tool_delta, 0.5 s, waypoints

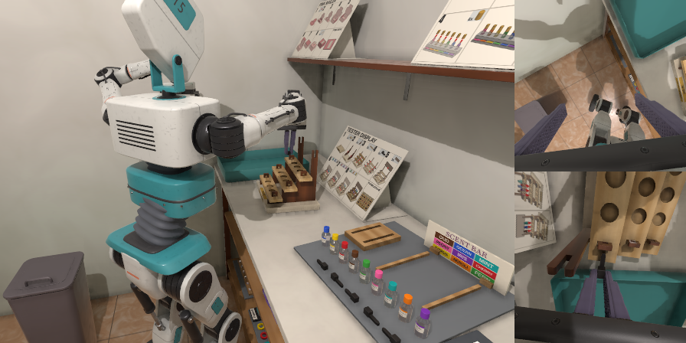R 141 447 1422, -3 98 20, -99 0 -14, 13. L -328 292 1369, 0 100 0, 100 0 -8, 128. Base. Camera 1407, 0 36 93, 100 1 0

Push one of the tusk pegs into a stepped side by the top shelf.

R505500505500500500487 L500500500 B500500500
